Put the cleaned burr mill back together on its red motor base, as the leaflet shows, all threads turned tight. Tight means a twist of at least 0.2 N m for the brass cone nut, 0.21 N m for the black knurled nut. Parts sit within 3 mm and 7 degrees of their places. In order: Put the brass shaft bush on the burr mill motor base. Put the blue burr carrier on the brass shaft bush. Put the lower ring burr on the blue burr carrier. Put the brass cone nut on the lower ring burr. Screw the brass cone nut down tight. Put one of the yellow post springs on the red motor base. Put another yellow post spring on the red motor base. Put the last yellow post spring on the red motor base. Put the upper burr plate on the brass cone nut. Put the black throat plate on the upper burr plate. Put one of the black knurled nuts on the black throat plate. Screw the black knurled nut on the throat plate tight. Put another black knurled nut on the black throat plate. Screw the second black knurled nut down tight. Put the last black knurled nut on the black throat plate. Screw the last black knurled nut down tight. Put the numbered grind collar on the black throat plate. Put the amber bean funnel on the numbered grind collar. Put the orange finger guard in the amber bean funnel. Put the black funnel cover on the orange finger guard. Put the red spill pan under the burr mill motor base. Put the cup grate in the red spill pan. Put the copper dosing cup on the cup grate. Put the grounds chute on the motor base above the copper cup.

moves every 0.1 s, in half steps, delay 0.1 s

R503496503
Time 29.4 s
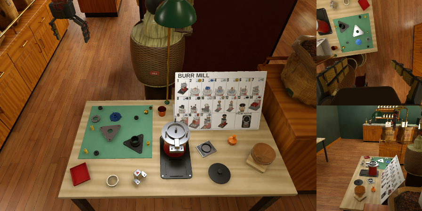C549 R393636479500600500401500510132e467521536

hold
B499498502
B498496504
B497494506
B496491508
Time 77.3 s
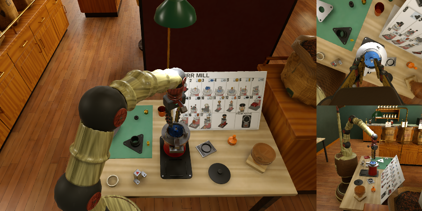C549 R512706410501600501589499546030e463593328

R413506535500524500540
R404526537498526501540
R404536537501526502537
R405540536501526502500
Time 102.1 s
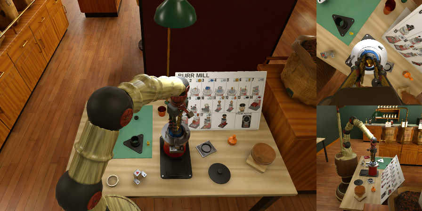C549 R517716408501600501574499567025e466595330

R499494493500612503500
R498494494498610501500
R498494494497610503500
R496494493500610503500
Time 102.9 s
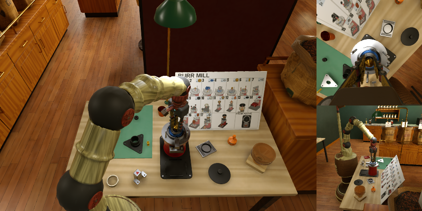C549 R518716408500600501554500416025e467595331

R495496494500610503500
R493496495500610503500
R495496497500612500500
R495496497500612500500
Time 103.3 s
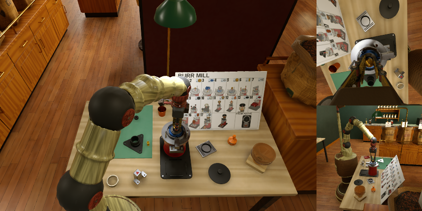C549 R518716407500600500477500403025e467595331

R495496497501610502500
R495496497501610502500
R495496497500610500500
R496496498500608500500
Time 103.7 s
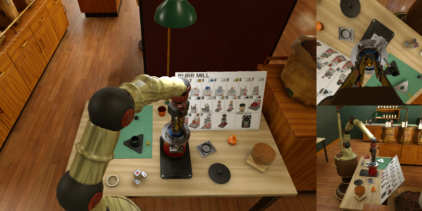C549 R518716407500600500413500450025e467595331

R496496498500604500500
R496496498500594500510
R496496498500566500506
R497496497500534500500
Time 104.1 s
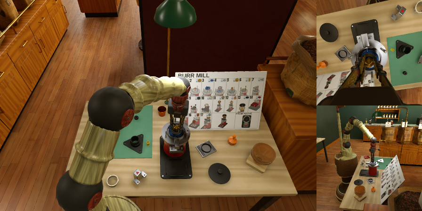C549 R517716407499600500402499519025e467595331

R497496497500506500500
R500496497500482500500
R502496499500450500500
R502498499500422500500
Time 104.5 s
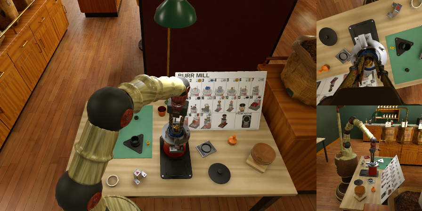C549 R517716407499600500402499518031e467595331

R500498500502402499500
R499496498503394500500
R499496498501392502500
R500496497500390500500
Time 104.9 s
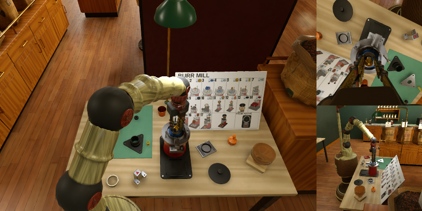C549 R517716407499600501414500449031e467596331

R500496497500390500500
R497496497500392500500
R497496497500392500500
R500496497500390500500
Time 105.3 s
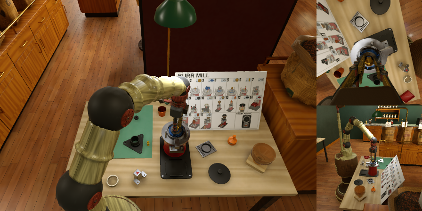C549 R517716407499600500477500403031e467596331

R500496497501390502500
R500498497501390502500
R499498496502392499500
R500496497502392499500
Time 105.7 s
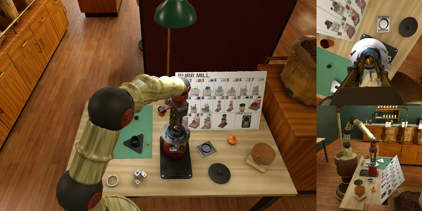C549 R517716407499600500555501416031e467596331

R499496498500390500500
R499496498500390500500
R499498498500390500500
R499496496500392500500
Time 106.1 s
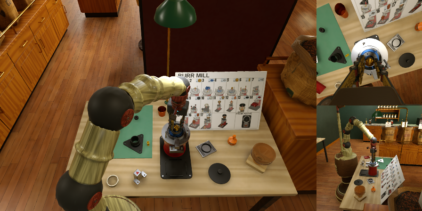C549 R517716407500600500598500482031e467596331

R499496496500392500500
R500496497503390500500
R499496498503390500500
R499496498500390500500
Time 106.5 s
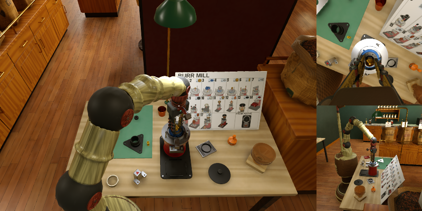C549 R517716407499600501581500558031e467596331

R499496498500390500500
R500498497500392500500
R499498496502398499500
R499496496502408499486
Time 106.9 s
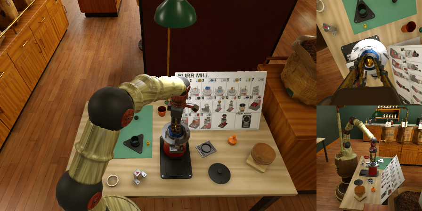C549 R517716407500600500515500599031e467596331

R499494498500436500500
R499496498500464500500
hold
R499498496501496502500
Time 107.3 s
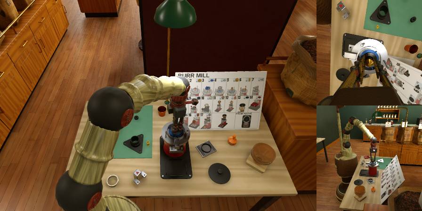C549 R517716407500600500474500597026e467596331

hold
hold
hold
hold
R500496497500510500500
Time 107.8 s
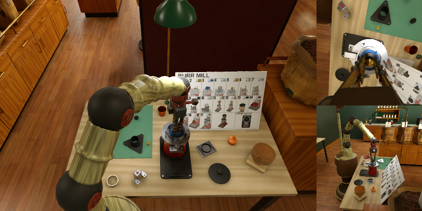C549 R517716407499600500474499597026e467596331

R500496497500524500500
R500496497500550500500
R500496497500578500500
R499496496500596500500
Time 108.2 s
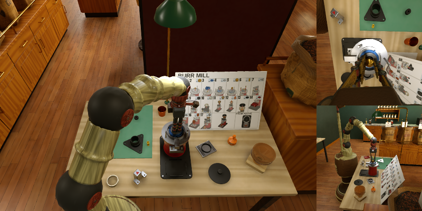C549 R517716407499600500500500600026e467596331

R499496496499606498500
R499496496499610498500
R499496496500610500500
R499496496500608500500
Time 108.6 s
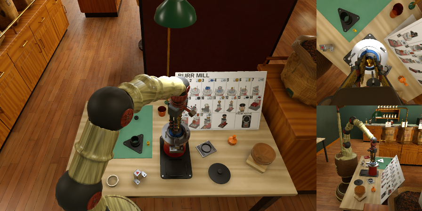C549 R517716408500600501563500578026e467596331

R498496494498608501500
R498496494498610501500
R498496494500610500500
R498496494500610500500
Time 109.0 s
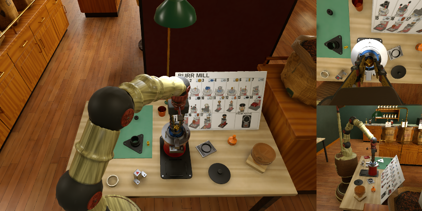C549 R517716408500600501600500509026e467596331

R496496493498610501500
R495496494498608501500
R495496494498608501500
R495496494498610501500
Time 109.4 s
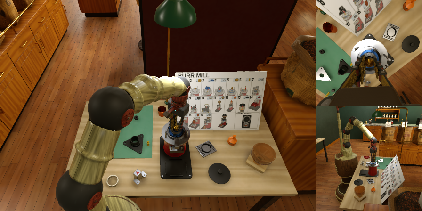C549 R518716408500600501569500427025e467596331

R495496494498610501500
R495496497498610501500
R495496497498610501500
R495496497500608500490
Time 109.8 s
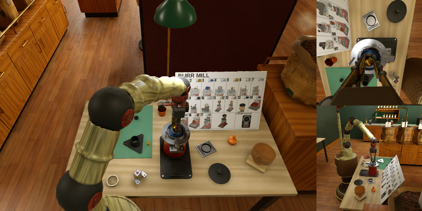C549 R518716407500600500495500400025e467596331

R495496497500608500500
R495496497498610501500
R496496498500610503500
R496496498500610503500
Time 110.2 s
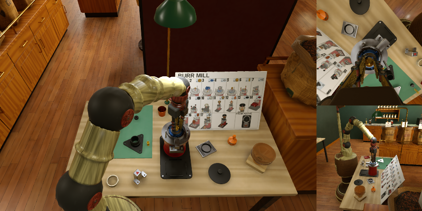C549 R517716407500600501431500427025e467596331

R497496497498608501500
R496496498498602501500
R497496497498592501510
R497496497500564500506
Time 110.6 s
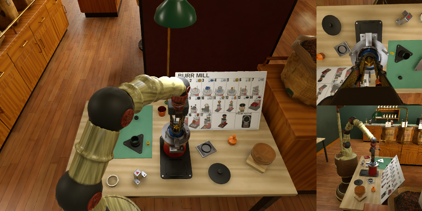C549 R517716407500600501400500505025e467596331

R497496497500534500500
R497496497500506503500
R499496498500484503500
R499498498500450500500
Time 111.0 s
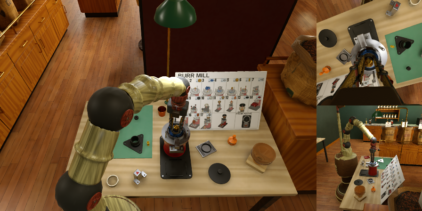C549 R517716407500600500404499527031e467596331

R500498497502422499500
R499496496500402500500
R500496497500394500500
R499496498500392500500
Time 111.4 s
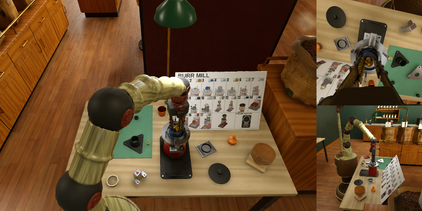C549 R517716407500600500403500476031e467596331

R499496498501392502500
R497496497501390502500
R499496496500390500500
R500498497502390499500
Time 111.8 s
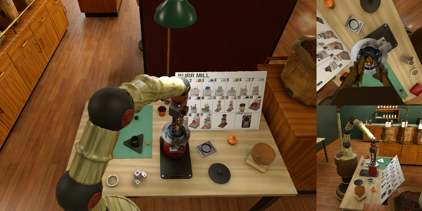C549 R517716407499600500459500409031e467596331

R500496497502390499500
R499496496500392500500
R499496498500392500500
R499498498500390500500
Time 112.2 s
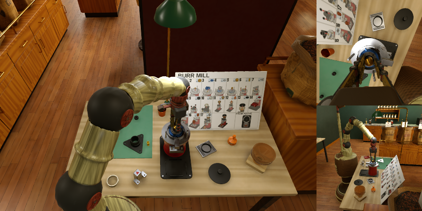C549 R517716407500600500537500407031e467596331

R500498497500390500500
R500496497500390500500
R500496497501392502500
R497496497501392502500
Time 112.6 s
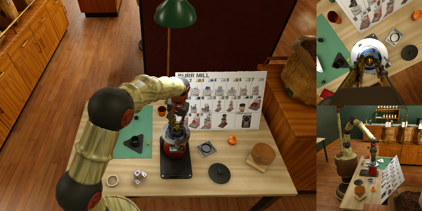C549 R517716407500600500593500462031e467596331

R497496497500390500500
R499496498502390499500
R500496497502390499500
R500496497500392500500
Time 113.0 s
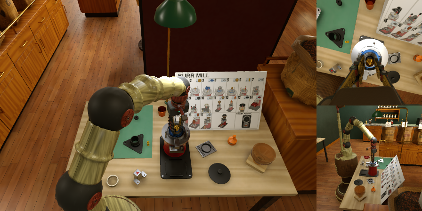C549 R517716407499600501591500541031e467596331

R500496497500392500500
R499498498500390500500
R497498497500392500500
R497496497503398500500
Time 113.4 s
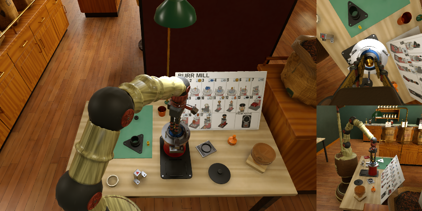C549 R517716407500600500534500594031e467596331

R499496496503408500486
R500496497500436500500
R500496497500464500500
R499496498500484500500
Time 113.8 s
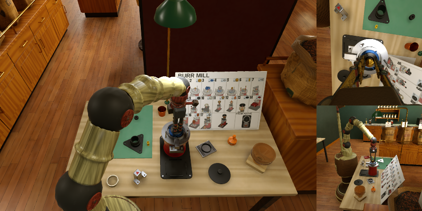C549 R517716407500600500481500598031e467596331

hold
hold
hold
hold
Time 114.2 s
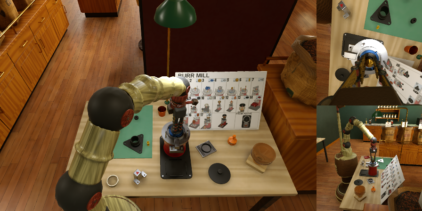C549 R517716407499600500474500597025e467596331

hold
R500496497500510500500
R500496497500524500500
R500496497500550500500
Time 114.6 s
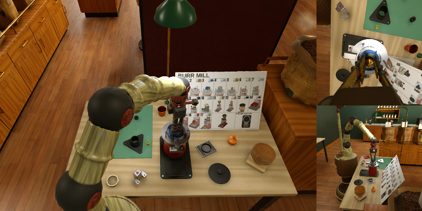C549 R517716407499600500479499598025e467596331

R500496497500578500500
R499496496500596500500
R499496496500606500500
R499496496497608500500
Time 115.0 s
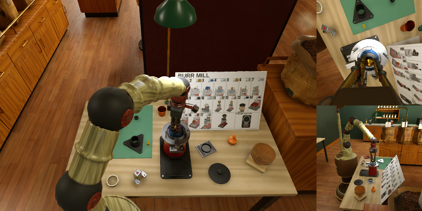C549 R517716408499600501527499596025e467596331

R499496496498610501500
R498496494498610501500
R498496494498610501500
R498496494498608501500
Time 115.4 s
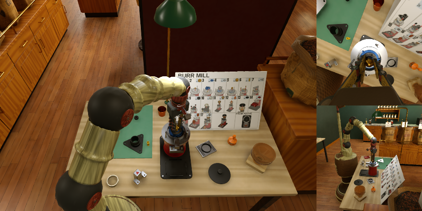C549 R517716408500600501593500538025e467596331

R496496493498608501500
R496496493498610501500
R496496493498610501500
R495496494500610503500
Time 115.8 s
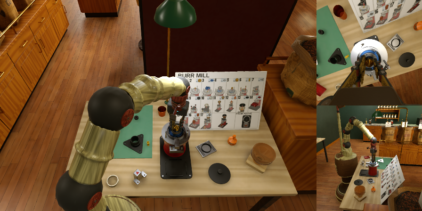C549 R518716408500600501592500460025e467596331

R495498494500610503500
R495498494500610503500
R493498495500608503500
R493498495500608503500
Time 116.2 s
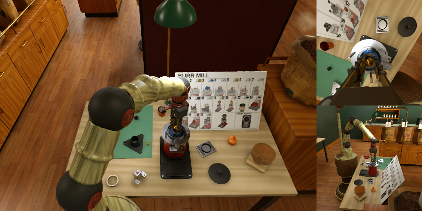C549 R518716407500600500534500406025e467596331

R493498495501610502500
R495498497500610500500
R493498498500610500500
R493498498501610502500
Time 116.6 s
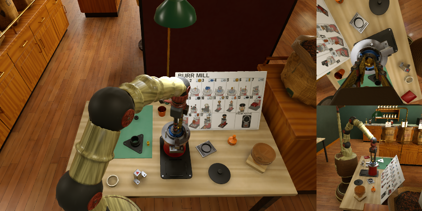C549 R518716407500600500456500410025e467596331

R494498499501608502500
R494498499501608502500
R496498498500608500500
R497498500500604500500
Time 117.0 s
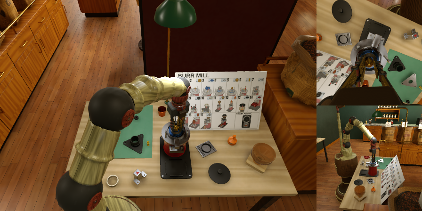C549 R517716407500600500409500460025e467596331

R497498500500592500510
R497498500500564500506
R497498500502534499500
R497498500502506499500
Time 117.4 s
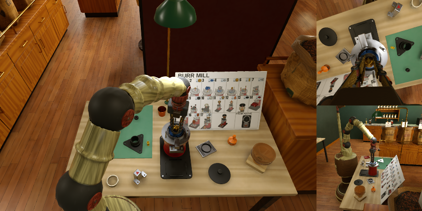C549 R517716407499600500403499523025e467596331

R497496497500482500500
R500496497500450500500
R500496497500422500500
R500496497500404500500
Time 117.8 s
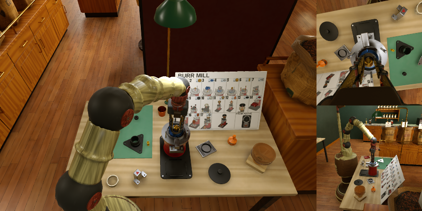C549 R517716407500600500400500503031e467596331

R497496497501394502500
R497496497501390502500
R500496497500390500500
R500496497502392499500
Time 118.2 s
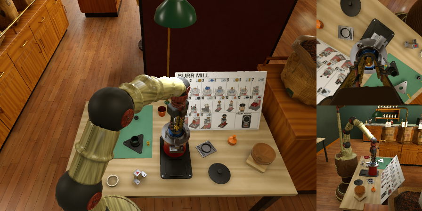C549 R517716407499600500420500440031e467596331

R500498497501392502500
R499498496500390500500
R500496497500390500500
R497496497500390500500
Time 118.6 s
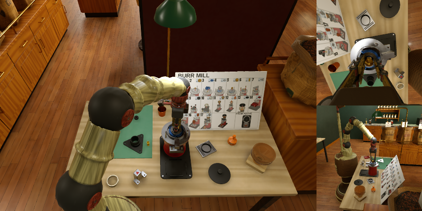C549 R517717407500600500498500400031e467596331

R499496498501392502500
R499496498501392502500
R500496497502390499500
R499498496502390499500
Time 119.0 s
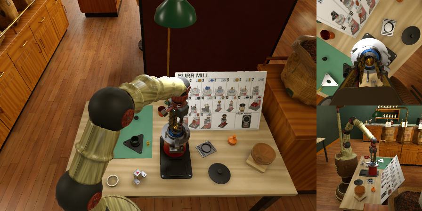C549 R517716407499600500570501429031e467596331

R499498496500392500500
R500496497500392500500
R500496500500390500500
R499496498502390499500
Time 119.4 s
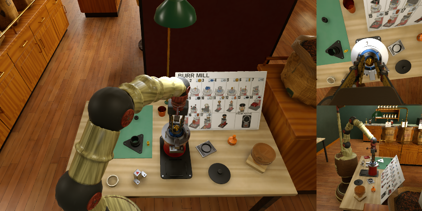C549 R517716407499600500600501501031e467596331

R497496497503390500500
R499496496501392502500
R500496497500392500500
R500498497502390499500
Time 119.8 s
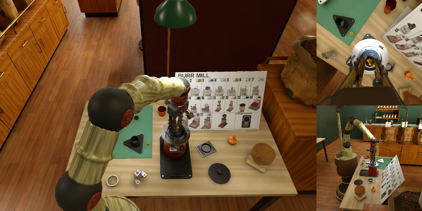C549 R517716407499600501575500566031e467596331

R499498498502392499500
R499496496500398500500
R500496497500408500479
R499496498500436500500
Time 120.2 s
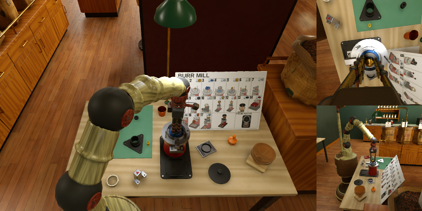C549 R517716407499600500498500600031e467596331

R499496498500464500500
R497496497500484500500
hold
hold
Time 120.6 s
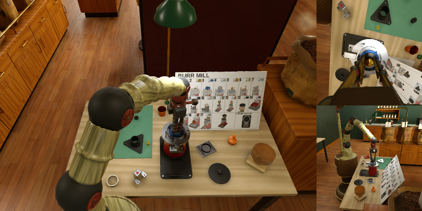C549 R517716407499600500474500597026e467596331

hold
hold
hold
R500496497500510500500
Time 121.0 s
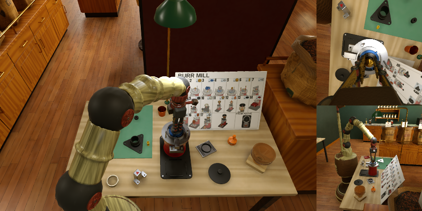C549 R517716407499600500474500597026e467596331

R500496497500522500500
R500496497500550500500
R500496497500578500500
R499496496500598500500
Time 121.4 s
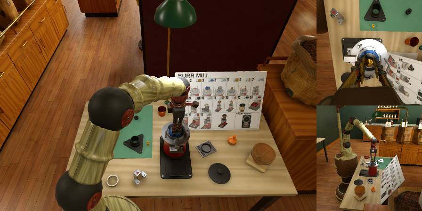C549 R517716407499600500492500600026e467596331

R499496496500606500500
R499496496500608500500
R499496496500608500500
R498496494500610500500
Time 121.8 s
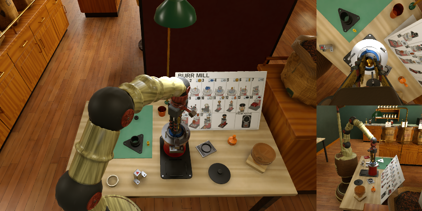C549 R517716408499600501570500571026e467596331

R498496494498610501500
R498498494498610501500
R496498493498610501500
R496498493498610501500
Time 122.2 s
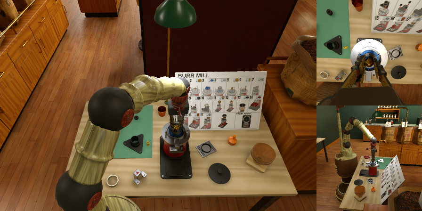C549 R518716408500600501600500499025e467596331

R495498494498608501500
R495498494498608501500
R495498494500610503500
R496498495500610503500
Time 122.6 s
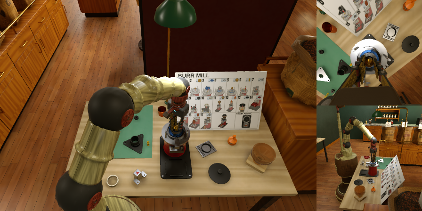C549 R518717407501600501569500427025e467596331

R495498497500610503500
R495498497500610503500
R496498498500608500500
R496498498500608500500
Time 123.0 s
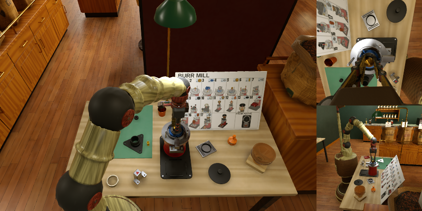C549 R517717407500600500495500400025e467596331

R497498497500610500500
R497498497501610502500
R497498497500610500500
R497498497500610500500
